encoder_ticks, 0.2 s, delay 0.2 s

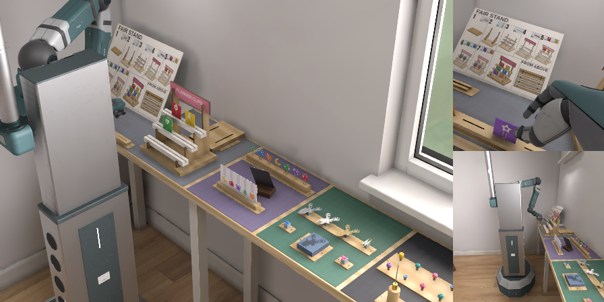R joints 67 70 132 -73 34, 245 -358 911, 43 -15 -89, -7 -99 14, 9, tips 15 29 125, 16 64 125, 6 44 74. Torso joints 850. Base. Camera -1759 897 2245, 62 -57 -54, -68 -73 -1
2811,2840,3554,1216,2436,9,15,29,125,16,64,125,6,44,74,850,0,0,2048

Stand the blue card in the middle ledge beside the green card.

2811,2840,3554,1215,2436,9,16,29,125,15,64,125,6,44,74,850,118,0,2048
